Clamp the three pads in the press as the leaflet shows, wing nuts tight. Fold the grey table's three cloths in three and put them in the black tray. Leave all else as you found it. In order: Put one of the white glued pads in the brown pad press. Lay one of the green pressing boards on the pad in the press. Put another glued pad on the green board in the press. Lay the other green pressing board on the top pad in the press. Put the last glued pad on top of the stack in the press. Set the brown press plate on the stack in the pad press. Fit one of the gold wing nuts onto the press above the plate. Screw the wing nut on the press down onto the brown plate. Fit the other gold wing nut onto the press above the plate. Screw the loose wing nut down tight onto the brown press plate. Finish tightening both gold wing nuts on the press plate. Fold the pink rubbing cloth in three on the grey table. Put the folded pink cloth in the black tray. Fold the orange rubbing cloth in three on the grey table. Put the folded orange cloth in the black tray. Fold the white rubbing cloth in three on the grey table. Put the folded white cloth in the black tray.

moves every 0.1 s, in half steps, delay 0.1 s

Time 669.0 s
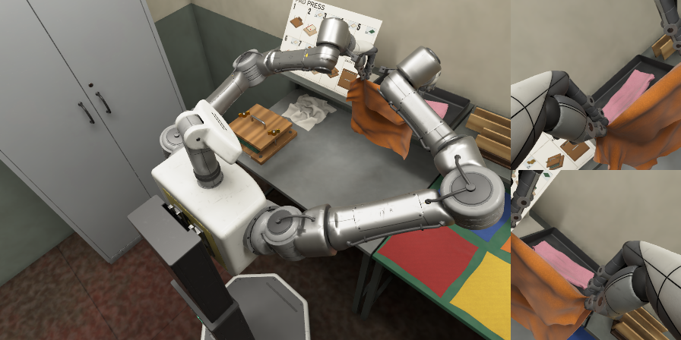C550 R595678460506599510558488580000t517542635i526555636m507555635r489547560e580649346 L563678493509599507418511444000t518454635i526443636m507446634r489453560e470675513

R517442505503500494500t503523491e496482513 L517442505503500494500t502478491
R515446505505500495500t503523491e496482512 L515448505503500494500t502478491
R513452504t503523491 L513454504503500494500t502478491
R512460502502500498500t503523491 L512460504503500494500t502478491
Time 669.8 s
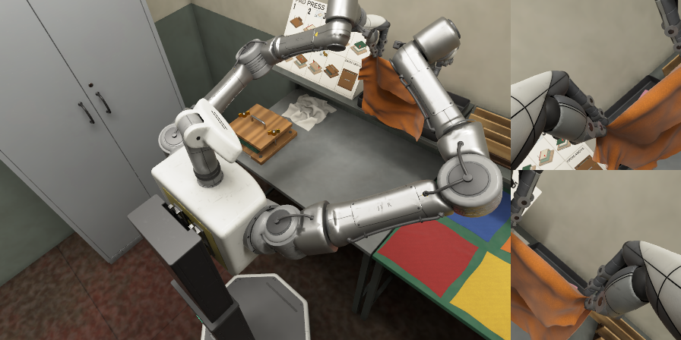C550 R602662461510599514557483580000t517542635i526555636m507555635r489547560e578644348 L570662494513599509418516445000t518454635i526443636m507446634r489453560e473665507

Rt503523491 Lt502478491
Rt503523491 Lt502478491
Rt503523491 Lt502478491
Rt503523491 Lt502478491
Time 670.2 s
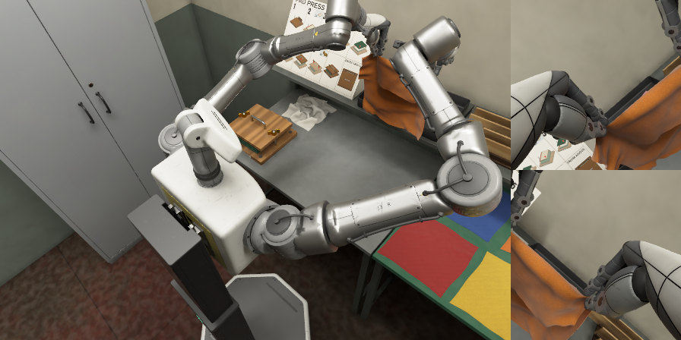C550 R602662461510598514557483580000t517542635i526555636m507555635r489547560e578644348 L570662495514599509418516445000t518454635i526443636m507446634r489453560e473665507

R494498501t503523491 L494498499t502478491
Rt503523491 L492500501t502478491
Rt503523491 Lt502478491
Rt503523491 Lt502478491
